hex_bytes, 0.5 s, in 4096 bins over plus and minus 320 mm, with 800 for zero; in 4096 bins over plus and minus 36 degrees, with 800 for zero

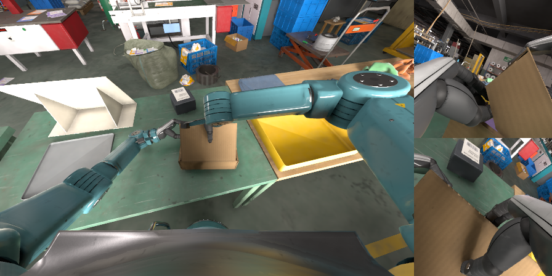R 11 425 334, 0 100 -7, 0 7 100, 63, tips 15 8 124, 21 86 125, 4 87 125. L -82 483 370, 93 18 -33, -37 39 -84, 10, tips 16 -34 124, 21 -59 125, 4 -59 125. Base. Head 0 54. Camera 1377, 0 81 58, 100 0 0

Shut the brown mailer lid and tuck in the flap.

7FF8017FD80E8028005DB8008008008008008008037FA8008137D17EB7E280A808D1B7F77FF802800800800800800800800800800800800
